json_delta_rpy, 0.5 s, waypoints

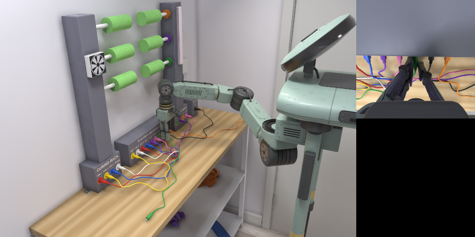R 769 -73 61, 2 0 -100, 1 -100 0, 11. Base. Camera 25 1091 753, 46 -79 -40, -87 -49 -3

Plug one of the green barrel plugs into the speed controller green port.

{"arm": {"position": {"x": 8.9, "y": 0.4, "z": 0.0}, "rotation": {"roll": 0.0, "pitch": 0.0, "yaw": 0.5}, "grip": 0.00}, "base": {"forward": 0.4, "left": 0.0, "turn_left": 0.0}}
